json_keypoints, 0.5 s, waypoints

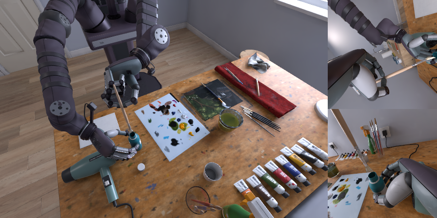R 828 -209 66, 4 78 -63, 100 -5 0, 36, tips 16 17 140, 21 68 141, 4 68 140, -12 63 136, -27 65 121. L 831 -206 279, 88 -38 -29, 39 92 -2, 0, tips 16 -31 122, 18 -49 122, 7 -35 72, -9 -34 63, -22 -32 55. Camera 1102 -213 600, -53 27 -80, 47 88 -1
{"right": {"points": [823.0, -302.5, 141.5, 800.3, -207.8, 65.9, 856.2, -210.9, 66.1], "thumb": [15.6, 17.3, 139.6], "index": [21.0, 68.3, 140.9], "middle": [3.7, 68.1, 140.3], "ring": [-12.4, 62.6, 136.1], "little": [-27.1, 64.7, 120.7]}, "left": {"points": [725.9, -161.2, 314.3, 835.3, -197.2, 279.1, 827.5, -215.7, 279.4], "thumb": [15.9, -31.1, 122.2], "index": [17.8, -49.1, 122.4], "middle": [6.9, -35.5, 72.1], "ring": [-9.0, -33.8, 62.7], "little": [-22.1, -31.8, 55.0]}}

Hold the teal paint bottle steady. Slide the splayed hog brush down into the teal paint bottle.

{"right": {"points": [823.0, -303.0, 141.2, 807.6, -208.8, 65.6, 848.9, -211.0, 65.7], "thumb": [15.6, 20.3, 139.6], "index": [20.6, 65.4, 139.9], "middle": [3.8, 66.5, 139.8], "ring": [-12.4, 62.5, 136.1], "little": [-27.1, 64.6, 120.7]}, "left": {"points": [724.6, -160.8, 308.5, 834.0, -197.0, 273.3, 826.1, -215.4, 273.5], "thumb": [16.0, -33.3, 121.4], "index": [18.2, -46.5, 121.0], "middle": [6.9, -35.7, 71.8], "ring": [-9.0, -33.8, 62.8], "little": [-21.9, -32.5, 54.7]}}
